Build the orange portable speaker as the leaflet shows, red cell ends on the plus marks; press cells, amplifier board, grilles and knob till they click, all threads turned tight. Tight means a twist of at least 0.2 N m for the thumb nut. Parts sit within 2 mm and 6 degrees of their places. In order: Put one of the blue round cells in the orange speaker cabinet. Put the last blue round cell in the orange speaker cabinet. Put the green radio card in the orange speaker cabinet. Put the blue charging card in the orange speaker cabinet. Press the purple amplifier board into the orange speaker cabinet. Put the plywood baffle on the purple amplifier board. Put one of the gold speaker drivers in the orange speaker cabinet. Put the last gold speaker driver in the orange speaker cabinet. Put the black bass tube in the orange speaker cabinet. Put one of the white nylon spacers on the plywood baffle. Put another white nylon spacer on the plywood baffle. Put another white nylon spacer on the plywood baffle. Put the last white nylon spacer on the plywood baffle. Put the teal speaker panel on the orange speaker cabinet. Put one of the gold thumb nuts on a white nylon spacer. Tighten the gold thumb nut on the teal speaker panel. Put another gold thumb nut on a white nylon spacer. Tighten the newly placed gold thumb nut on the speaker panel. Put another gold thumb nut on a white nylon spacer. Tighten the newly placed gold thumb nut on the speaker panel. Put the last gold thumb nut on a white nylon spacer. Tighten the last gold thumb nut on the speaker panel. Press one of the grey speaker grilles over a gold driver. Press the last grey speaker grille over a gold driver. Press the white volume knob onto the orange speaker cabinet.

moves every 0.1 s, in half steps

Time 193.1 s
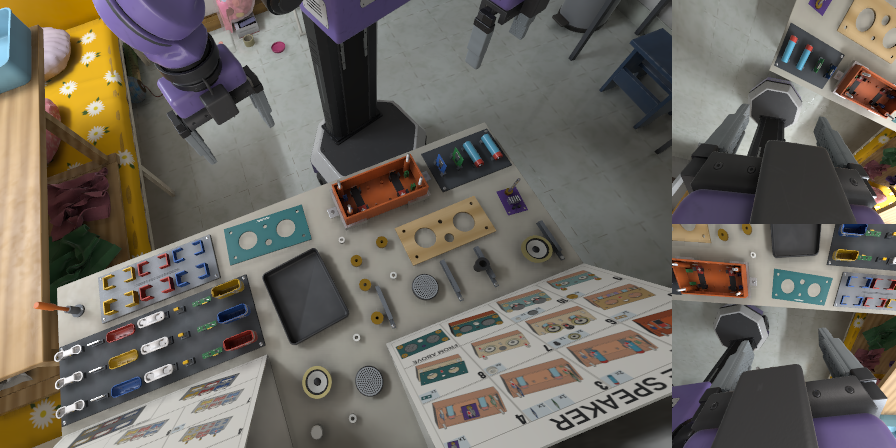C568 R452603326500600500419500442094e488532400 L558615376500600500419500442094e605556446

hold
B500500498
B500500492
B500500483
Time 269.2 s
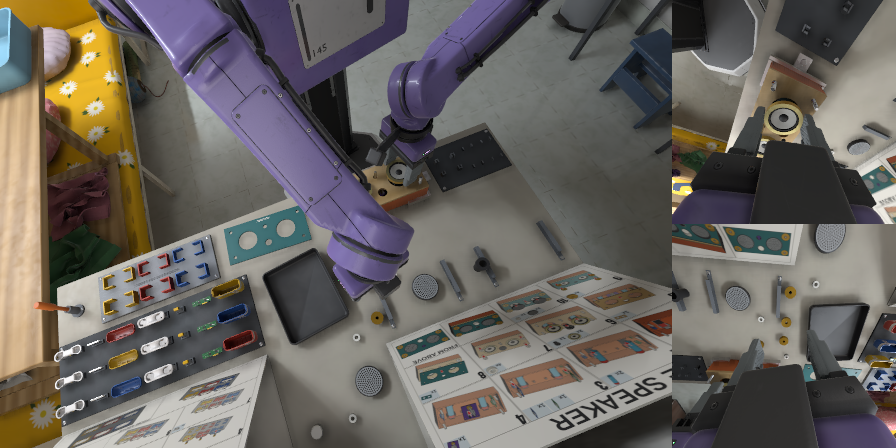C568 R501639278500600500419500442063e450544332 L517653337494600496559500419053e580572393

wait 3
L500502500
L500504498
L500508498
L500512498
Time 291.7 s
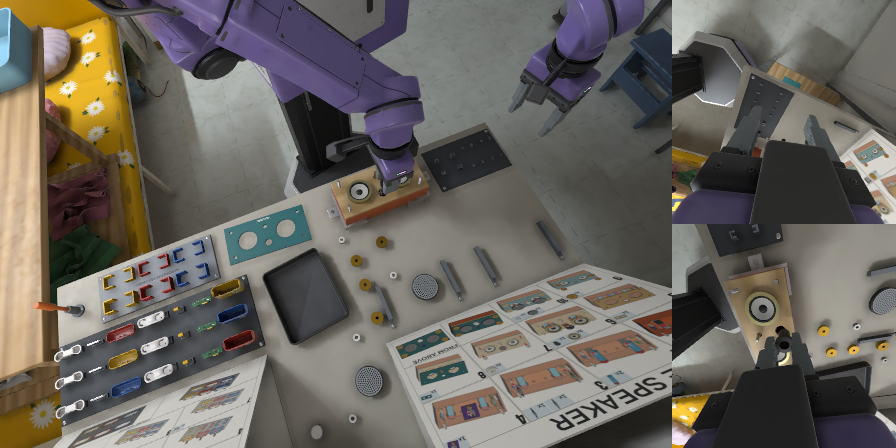C568 R509647328500600500535500406023e444539336 L579639354500600500559500419063e600569434

R490536510
hold
hold
hold
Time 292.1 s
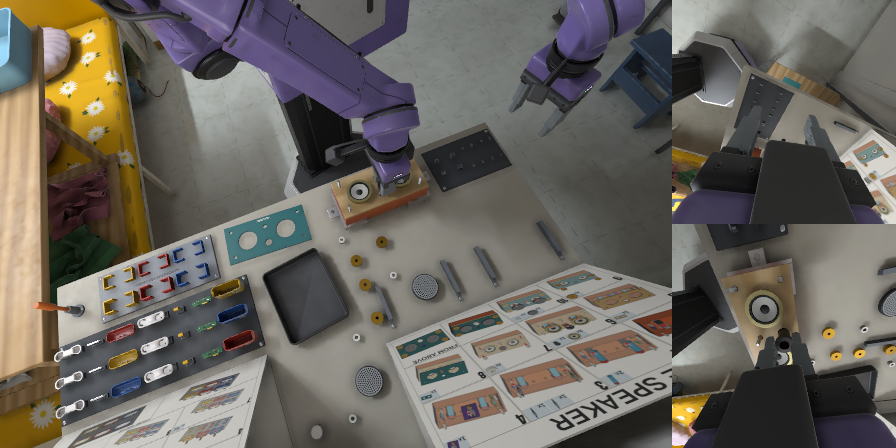C568 R508650328500600500536500407023e446540335 L579639354500600500559500419063e600569434

hold
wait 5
R500504500
R500508502
R498512502
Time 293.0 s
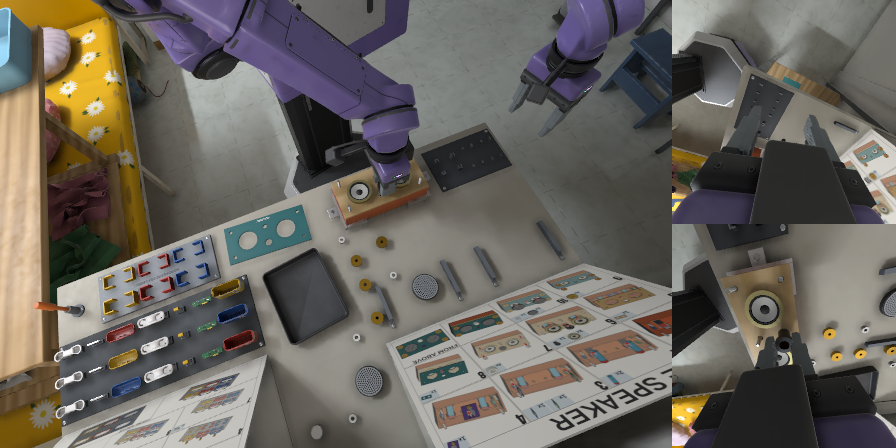C568 R508651329500600500536500407023e446540335 L579639354500600500559500419063e600569434

R498514500
R500514500
R500514500
R500512500
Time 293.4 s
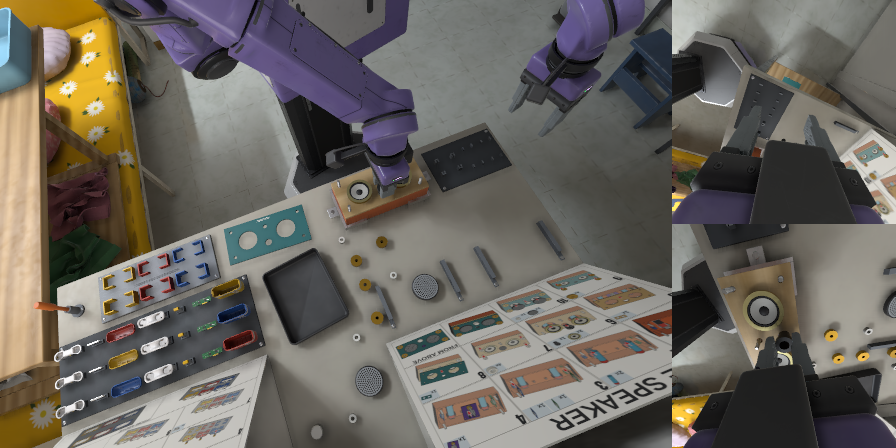C568 R508653329500600500536500407023e448541335 L579639354500600500559500419063e600569434

R500512500
R500512500
R500514500
R500514500
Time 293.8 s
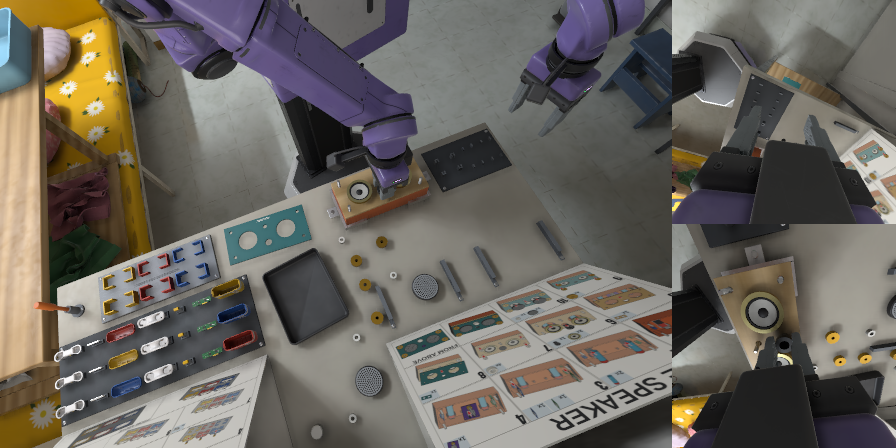C568 R508655329500600500536500407023e449541334 L579639354500600500559500419063e600569434

R500514500
R500512500
R500510500
hold
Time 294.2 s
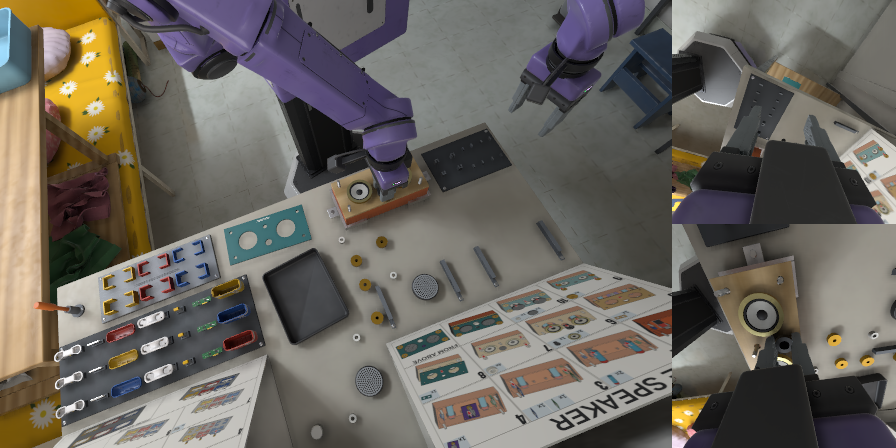C568 R508657329500600500536500407023e450542334 L579639354500600500559500419063e600569434

hold
hold
hold
R500500500500500500511
hold
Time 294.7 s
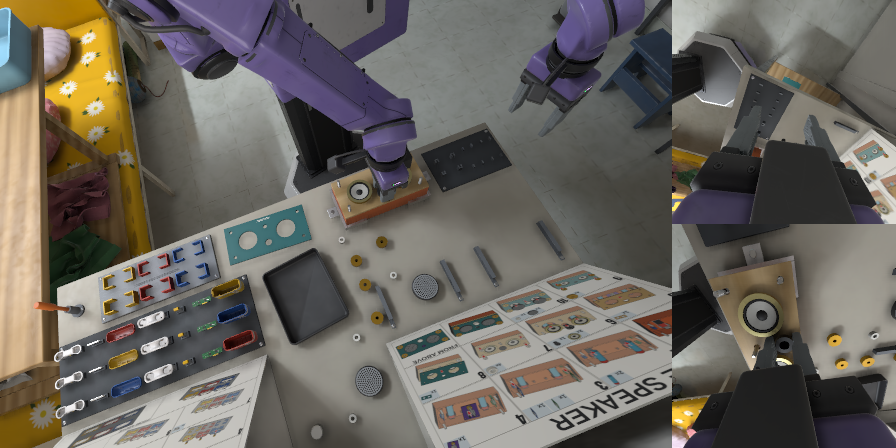C568 R508658329500600500536500407034e450542334 L579639354500600500559500419063e600569434

hold
hold
R498488500
R498468500
R490448491500498500500
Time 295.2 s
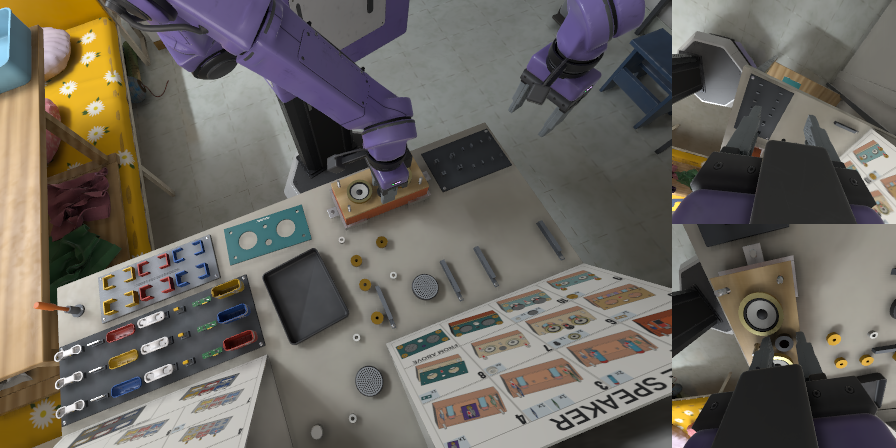C568 R508656328500600500536500407034e449541334 L579639354500600500559500419063e600569434

R473432475500494500500
R451436454500478500500
R431454433500454500500
R416478419500434500492
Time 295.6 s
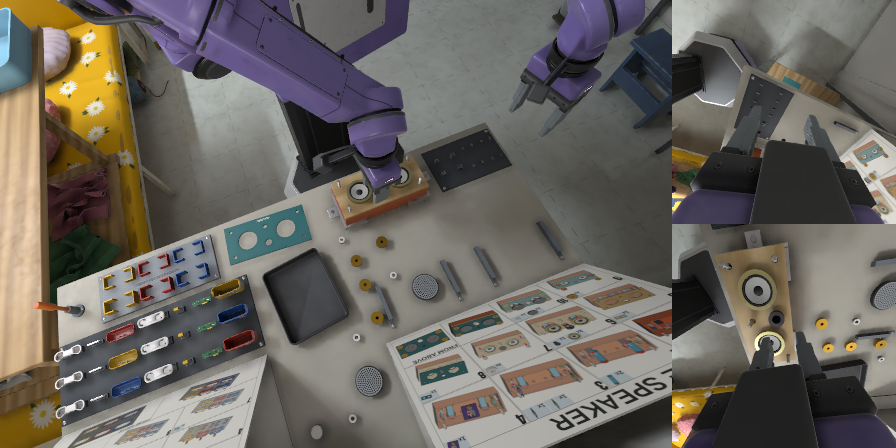C568 R502646323500600500545500410034e437540334 L579639354500600500559500419063e600569434

R409496412500420500500
R412516416500428500500e395556449
R426542430500450502500e424554454
R446558449e461544462
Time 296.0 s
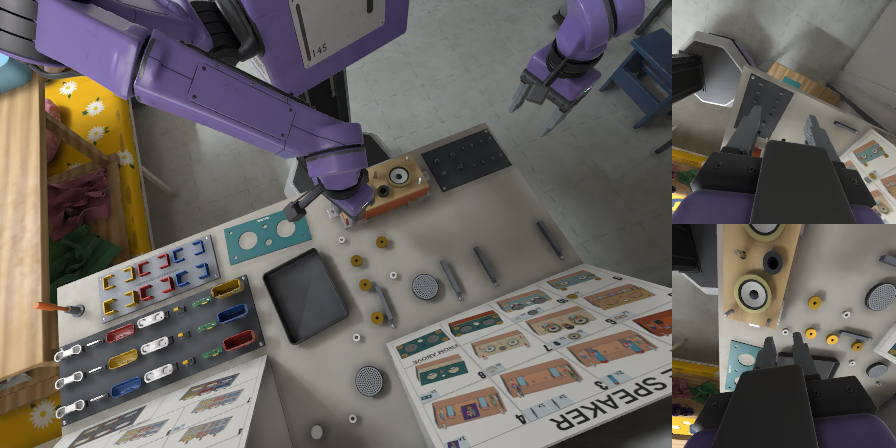C568 R489647310501600501574500433026e420547326 L579639354500600500559500419063e600569434

R468560468500488502500
R483548484
hold
hold
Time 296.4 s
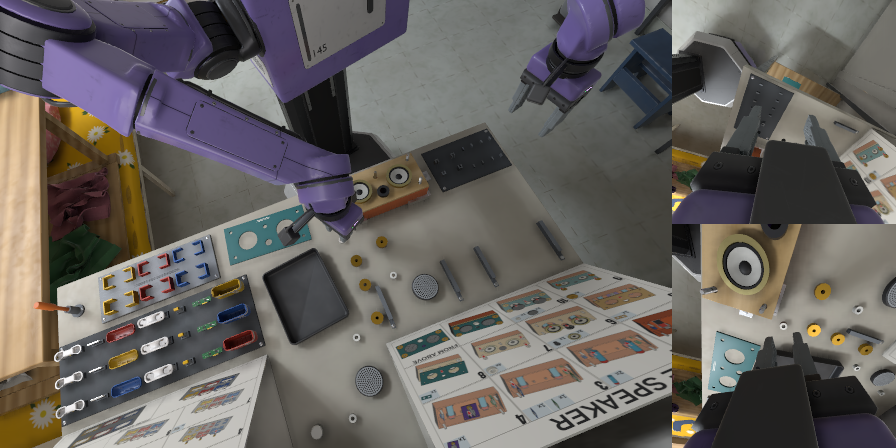C568 R485655306500600501578500437026e419551322 L579639354500600500559500419063e600569434

hold
hold
hold
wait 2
R502518500
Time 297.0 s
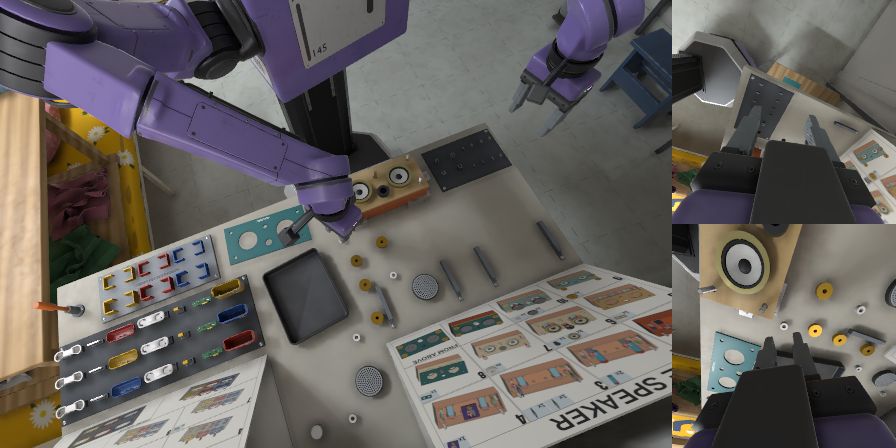C568 R485656306500600500578500437026e419551322 L579639354500600500559500419063e600569434

R502538500
R502558500
R500566500
R500564500498500500500
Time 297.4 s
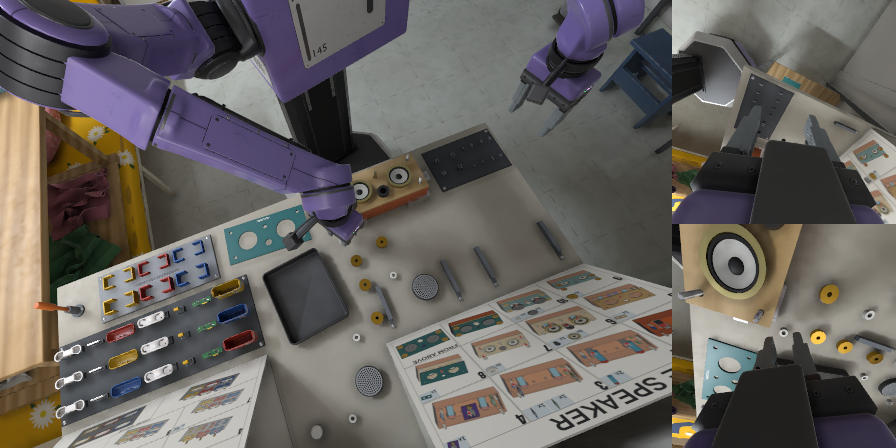C568 R485663306500600501578501437026e423553319 L579639354500600500559500419063e600569434

R500554500
R500536500
hold
hold
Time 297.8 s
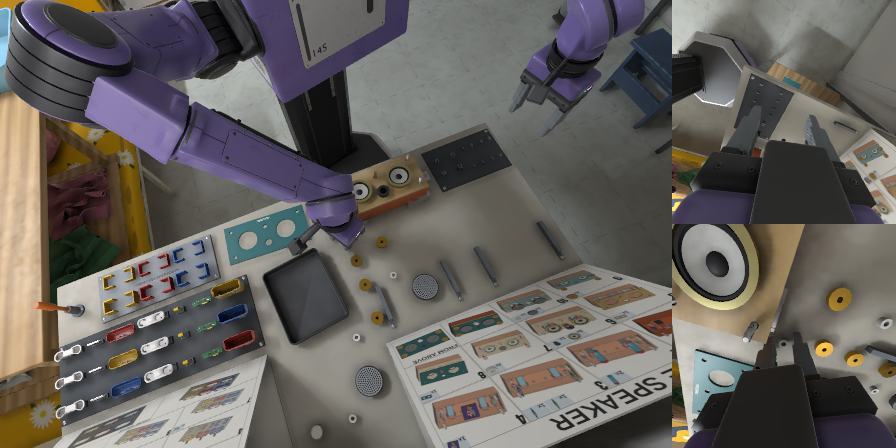C568 R485670306500600500578500437026e427556317 L579639354500600500559500419063e600569434

hold
hold
R500500500500500500474
hold
